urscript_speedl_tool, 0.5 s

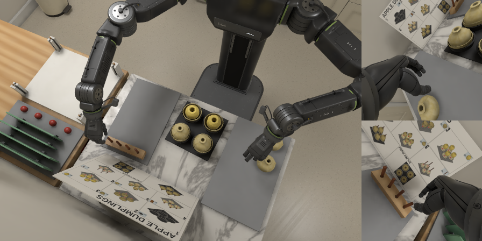R -336 906 300, 0 100 0, -10 0 -100, 9, tips 13 24 104, 13 55 106, 6 36 62, -9 34 55, -18 33 50. L 212 911 238, 0 100 0, 72 0 70, 33, tips 12 -17 105, 20 -62 106, 5 -62 106, -8 -34 55, -18 -32 50. Base. Camera 1017, -5 93 37, 100 5 0

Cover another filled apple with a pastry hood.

speedl(in_tool([0.001, 0.000, 0.000, 0.00, 0.00, 0.00]), a=5) # right
rq_move(227) # right
set_thumb([0.000, 0.000, 0.000]) # right
set_index([0.000, 0.000, 0.000]) # right
set_middle([0.000, 0.000, 0.000]) # right
set_ring([0.000, 0.000, 0.000]) # right
set_little([0.000, 0.000, 0.000]) # right
speedl(in_tool([-0.092, 0.049, 0.038, 0.00, 0.00, 0.00]), a=5) # left
rq_move(151) # left
set_thumb([0.000, 0.000, 0.000]) # left
set_index([0.000, 0.000, 0.000]) # left
set_middle([0.000, 0.000, 0.000]) # left
set_ring([0.000, 0.000, 0.000]) # left
set_little([0.000, 0.000, 0.000]) # left
set_base([0.000, 0.000, 0.000])
